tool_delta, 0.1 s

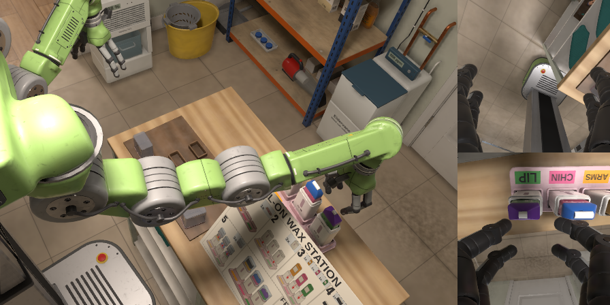R 383 919 517, -1 100 -2, -47 1 88, 48, tips 18 -33 146, 18 32 146, -18 30 146, -18 -30 146. L -305 938 962, 0 100 0, 90 0 -43, 126, tips 18 74 147, 18 -74 147, -18 -74 147, -18 74 147. Base. Camera 1133, 8 82 57, 100 -10 0

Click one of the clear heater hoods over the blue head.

R498550488500500500490t500502500i500496499m500498499r500502500 L501500500500500500500 B500500500
